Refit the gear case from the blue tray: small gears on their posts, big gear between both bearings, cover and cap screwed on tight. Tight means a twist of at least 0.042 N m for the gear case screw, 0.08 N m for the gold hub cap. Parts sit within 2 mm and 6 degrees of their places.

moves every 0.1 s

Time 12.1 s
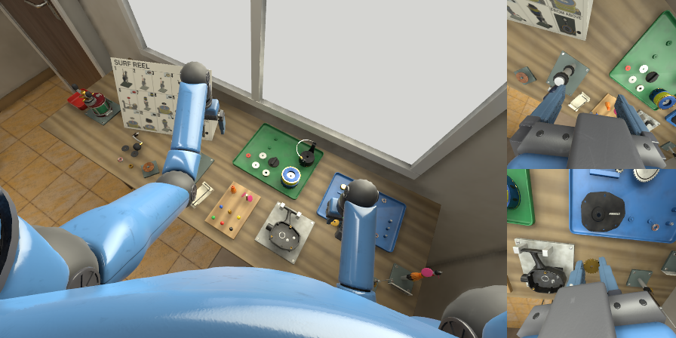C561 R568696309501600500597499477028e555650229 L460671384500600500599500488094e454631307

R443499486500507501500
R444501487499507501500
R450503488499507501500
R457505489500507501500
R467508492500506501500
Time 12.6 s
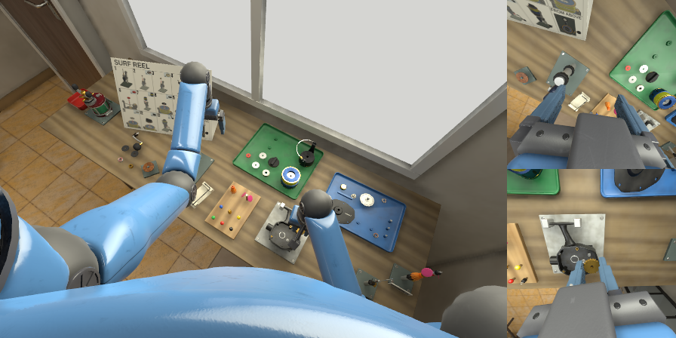C561 R537697301501600500593499462028e560649225 L460671384500600500599500488094e454631307

R476510494500505501500
R486510497500505501500
R494508499500504501500
R498504500
hold
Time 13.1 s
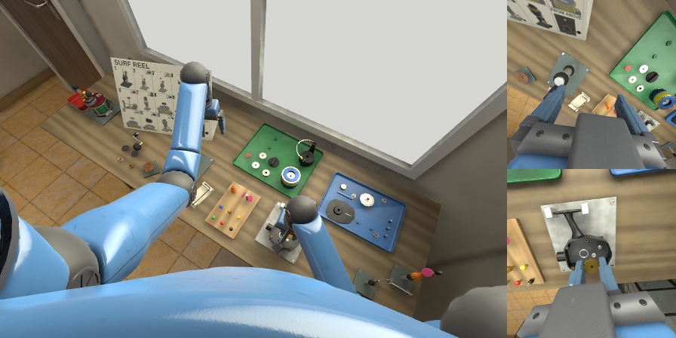C561 R530701299500600500590500455028e561649226 L460671384500600500599500488094e454631307

hold
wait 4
R501504497
R501508495
R501511495
R500513497
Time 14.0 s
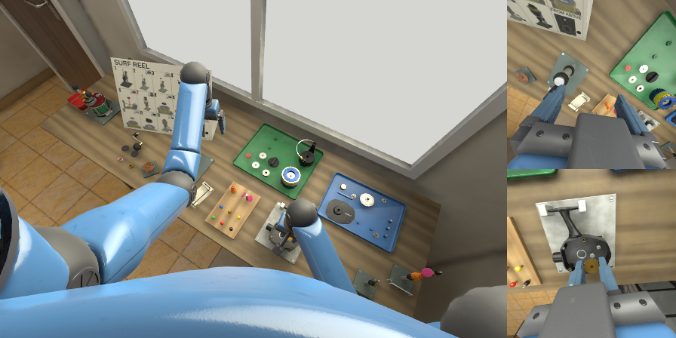C561 R531704298500600500590500456028e562649224 L460671384500600500599500488094e454631307

R500514499
R500512500
R500508500
R500504500
R500502499
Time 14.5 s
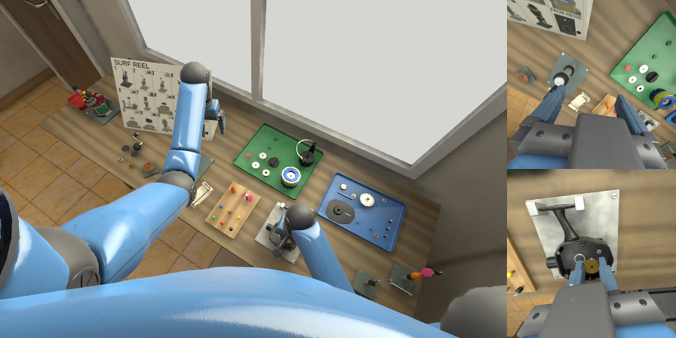C561 R531710297500600500590500456028e562649224 L460671384500600500599500488094e454631307

hold
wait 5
R499499500
hold
hold
hold
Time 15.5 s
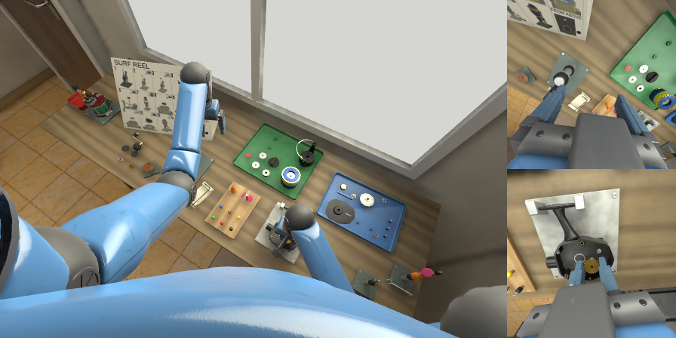C561 R530710297500600500590500456028e562649224 L460671384500600500599500488094e454631307

R500503501500499499500
R500507501
R500506500
R500504499
hold
